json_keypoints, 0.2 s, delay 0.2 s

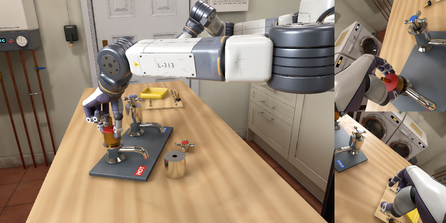R 543 4 172, 0 0 -100, 93 36 0, 25, tips 15 19 124, 15 75 126, 7 44 74, -10 40 66, -21 40 59. L 631 394 95, -1 0 -100, -84 54 1, 35, tips 14 -20 124, 24 -71 125, 6 -70 125, -10 -41 63, -21 -39 57. Base. Camera 335 944 368, 24 -91 -35, -97 -24 -4
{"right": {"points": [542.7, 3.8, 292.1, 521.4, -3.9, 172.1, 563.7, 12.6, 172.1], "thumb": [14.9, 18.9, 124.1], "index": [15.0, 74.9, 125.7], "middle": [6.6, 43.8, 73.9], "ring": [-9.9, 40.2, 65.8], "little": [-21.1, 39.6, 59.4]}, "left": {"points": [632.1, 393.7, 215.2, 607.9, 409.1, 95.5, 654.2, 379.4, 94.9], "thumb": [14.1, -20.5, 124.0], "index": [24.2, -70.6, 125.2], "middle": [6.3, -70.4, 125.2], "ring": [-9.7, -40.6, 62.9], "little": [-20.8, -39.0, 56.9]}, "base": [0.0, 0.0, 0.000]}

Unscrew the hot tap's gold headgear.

{"right": {"points": [542.5, 3.9, 292.2, 521.2, -3.9, 172.2, 563.6, 12.6, 172.2], "thumb": [14.6, 18.8, 124.3], "index": [15.0, 74.7, 125.7], "middle": [6.6, 43.8, 73.8], "ring": [-9.9, 40.2, 65.6], "little": [-21.6, 39.6, 58.7]}, "left": {"points": [631.1, 394.8, 216.4, 611.5, 391.5, 96.3, 651.2, 396.8, 96.4], "thumb": [16.5, -40.3, 119.2], "index": [22.1, -58.4, 122.4], "middle": [5.4, -58.8, 121.4], "ring": [-9.7, -40.6, 58.0], "little": [-20.7, -39.3, 53.2]}, "base": [-0.1, 0.1, 0.000]}
